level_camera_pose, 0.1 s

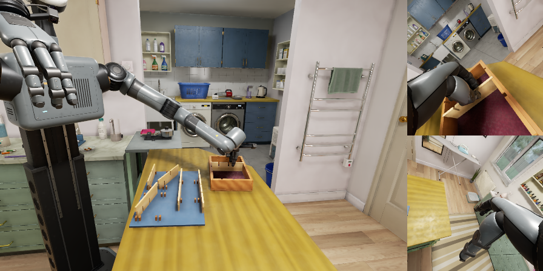R -276 45 370, 0 100 0, 82 0 -57, 96, tips 17 -13 122, 29 106 123, 6 107 125, -18 107 121. L 163 450 976, -2 99 11, -5 11 -99, 0, tips 17 -39 123, 24 -56 125, 6 -55 124, -14 -43 56. Base. Camera 1363, 1 30 96, 100 -2 0
R431511342500600500582500443096t500500500i500500500m500500500r500500500 L541613494498599511495511401000t500500500i500500500m500500500r500500500 B500500500

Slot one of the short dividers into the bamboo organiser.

Lt500501500i500499500m500499500
